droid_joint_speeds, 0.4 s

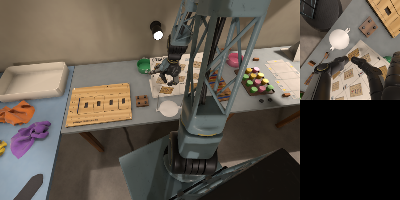R joints 27 17 3 133 3 27 -49, 496 -178 236, 7 2 -100, 92 39 7, 6, tips 0 -16 176, 30 123 159, 0 13 178, -30 124 157. Torso joints 584. Base. Head -25 56. Camera 4 173 923, 50 -23 -83, -42 -91 0

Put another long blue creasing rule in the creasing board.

[0.39, 0.05, -0.14, -0.09, 0.09, 0.06, -0.24, 0.96, 0.000, 0.000, 0.000, 0.000, 0.000, 0.000, 0.000, 0.000, 0.000, 0.000, 0.000, 0.000, 0.000, 0.000, 0.000, 0.000, 0.00, 0.00]
